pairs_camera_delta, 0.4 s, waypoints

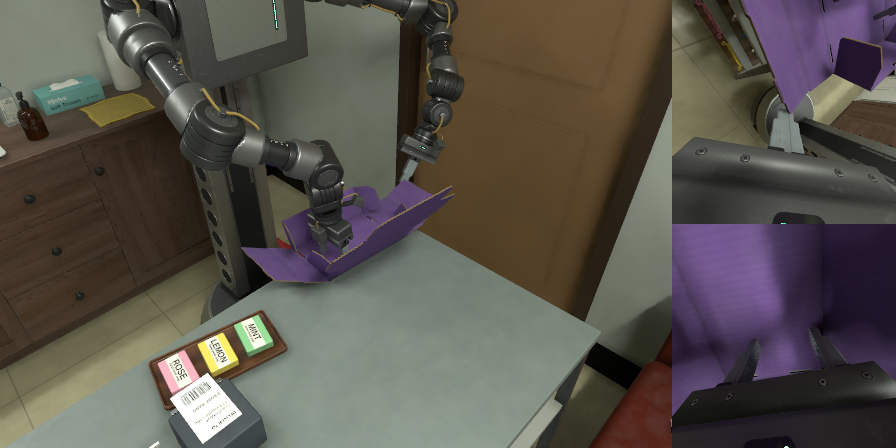R -3 77 1234, 12 75 65, 68 42 -60, 68. L 200 -130 1445, -41 88 23, -90 -35 -24, 0. Base. Camera 1609, -5 -79 -61

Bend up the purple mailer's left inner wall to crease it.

R: position x=+0 y=+6 z=+4 rotation rx=+0.4 ry=+0.1 rz=-0.4 grip=+1 | L: position x=-24 y=-14 z=-82 rotation rx=+5.0 ry=-11.7 rz=-2.8 grip=+1 | base forward=+0 left=+0 turn_left=+0.0
